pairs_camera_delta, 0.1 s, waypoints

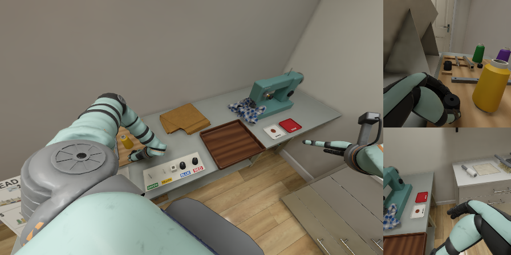R 392 56 396, -25 -8 97, 94 22 26, 81, tips 13 -10 103, 18 89 104, 3 90 105. L -333 150 742, -52 1 85, 71 -54 44, 22, tips 13 -21 104, 17 -55 105, 4 -57 105. Base. Head 32 47. Camera 684, -2 -66 -76

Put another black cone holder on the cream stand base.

R: position x=+1 y=+0 z=+0 rotation rx=+0.1 ry=+0.1 rz=+0.0 | L: position x=+0 y=-13 z=-15 rotation rx=-0.4 ry=-0.2 rz=+0.3 grip=-15 thumb thumb_x=+2 thumb_y=-19 thumb_z=-6 index index_x=+0 index_y=+11 index_z=-4 middle middle_x=+0 middle_y=+8 middle_z=-3 | base forward=+1 left=+0 turn_left=+0.0 | head pan=-0.7 tilt=+0.1
